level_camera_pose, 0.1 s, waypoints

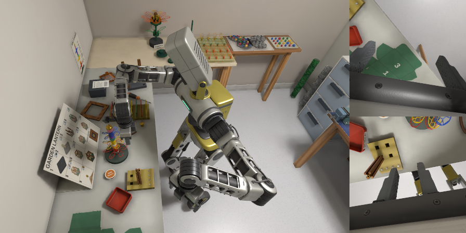R -182 869 594, 0 100 0, -13 0 99, 34. L 75 785 287, 0 100 0, 72 0 -70, 110. Base. Camera 1925, 4 76 65, 100 -5 0
R454717399500600500487500599034 L519696322500600500572500430110 B500500500

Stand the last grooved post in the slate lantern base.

R457719394500600500487500599034
